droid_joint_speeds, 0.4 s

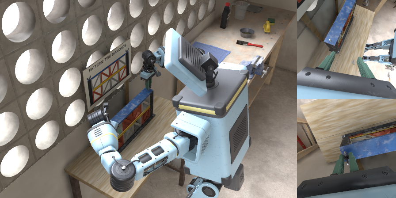R joints 94 40 -76 96 -96 99 -124, 498 -213 239, 0 0 -100, 3 100 0, 16. L joints 103 77 -81 116 -63 71 -44, 402 283 313, 10 -56 -82, -99 -16 0, 68. Torso joints 494. Base. Camera -373 1205 1453, 41 -67 -62, -85 -53 1

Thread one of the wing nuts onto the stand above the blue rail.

[-0.03, 0.00, -0.01, 0.00, -0.03, -0.03, 0.00, 0.99, 0.00, 0.00, 0.00, 0.00, 0.00, 0.00, 0.00, 0.38, 0.000, 0.000, 0.000, 0.000]
